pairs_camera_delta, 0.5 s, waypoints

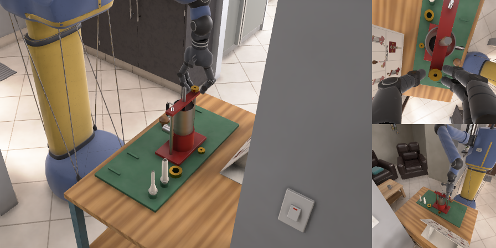R 38 -145 1596, -6 77 63, -89 -32 31, 36, tips 0 -30 176, 15 29 178, -15 29 178. Base. Camera 2030, 5 -78 -63

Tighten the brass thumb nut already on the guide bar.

position x=-1 y=-2 z=+2 rotation rx=+2.8 ry=-46.8 rz=-38.3 grip=+1 thumb thumb_x=+0 thumb_y=+1 thumb_z=+0 index index_x=+0 index_y=-1 index_z=+0 middle middle_x=+0 middle_y=+0 middle_z=+0 | base forward=+0 left=+0 turn_left=+0.0
